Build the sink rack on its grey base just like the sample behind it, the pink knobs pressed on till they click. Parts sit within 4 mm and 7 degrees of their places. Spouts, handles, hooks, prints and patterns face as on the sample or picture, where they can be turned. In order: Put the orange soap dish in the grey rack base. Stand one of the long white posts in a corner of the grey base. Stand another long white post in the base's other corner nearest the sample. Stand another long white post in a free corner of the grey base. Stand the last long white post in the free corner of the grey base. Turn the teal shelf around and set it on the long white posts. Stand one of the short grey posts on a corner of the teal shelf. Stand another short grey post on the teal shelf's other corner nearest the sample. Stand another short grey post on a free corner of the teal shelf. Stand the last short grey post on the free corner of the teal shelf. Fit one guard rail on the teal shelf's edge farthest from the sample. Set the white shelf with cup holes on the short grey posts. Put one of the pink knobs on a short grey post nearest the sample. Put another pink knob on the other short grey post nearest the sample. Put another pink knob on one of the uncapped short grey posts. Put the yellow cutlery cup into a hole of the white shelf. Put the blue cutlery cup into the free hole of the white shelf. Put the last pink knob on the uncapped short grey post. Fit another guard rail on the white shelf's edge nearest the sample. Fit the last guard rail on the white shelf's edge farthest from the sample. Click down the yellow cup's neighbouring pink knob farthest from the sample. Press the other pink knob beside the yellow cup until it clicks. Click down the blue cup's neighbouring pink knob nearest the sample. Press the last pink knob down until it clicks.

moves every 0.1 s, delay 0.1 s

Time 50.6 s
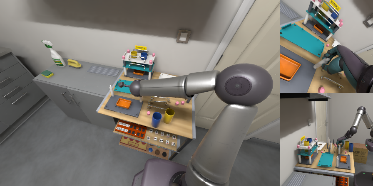C548 R503639374502599511529489595008t516534624i525561627m505552624r490543556l478542551e557544296

R501510498t497516494
R501512498
Rt497514495m501500500
hold
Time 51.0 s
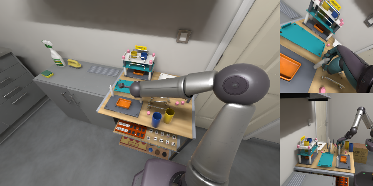C548 R503641374502599511529489595008t516534623i525561627m505552624r490543556l478542551e557544298

hold
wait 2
R501504498
R501505498
R501506498
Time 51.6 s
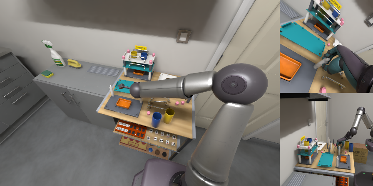C548 R503642374502599511529489595008t516534624i525561627m505552624r490543556l478542551e557545298

R501506498
Rt497515495i495480492
R501506498499501500500
Rt497516494
hold
